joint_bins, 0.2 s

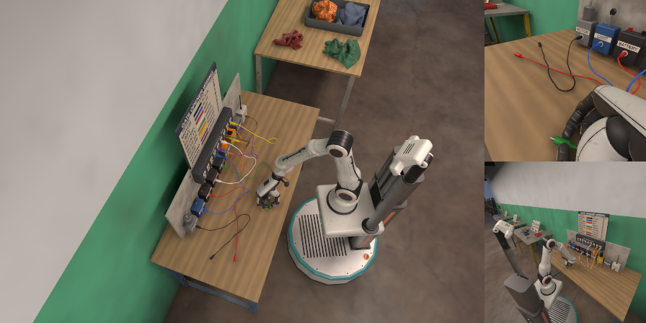R joints 28 13 138 -97 -45 108, 461 -14 -1, -17 45 -87, 99 11 -13, 0, tips 25 51 154, 27 80 155, 9 62 95, -14 57 85, -30 57 77. Torso joints 466. Base. Camera 560 721 1819, 2 -50 -87, -100 5 -5

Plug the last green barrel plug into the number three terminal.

128 121 131 128 128 127 0 128 128 128 128 127 128 128 128 128 128 128 128 128 128 128 128 128 128 128
